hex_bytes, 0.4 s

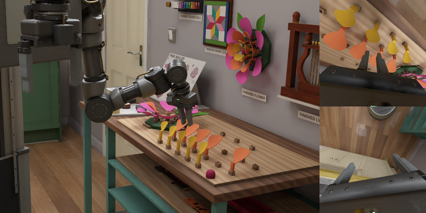R -206 172 907, 0 100 0, 59 0 81, 110. L 114 464 1711, 22 95 21, -73 2 68, 22. Base. Camera 1432, 1 23 97, 100 -2 0

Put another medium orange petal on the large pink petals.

80080080080080080000088B6E498A88F918AFFCDC800800800
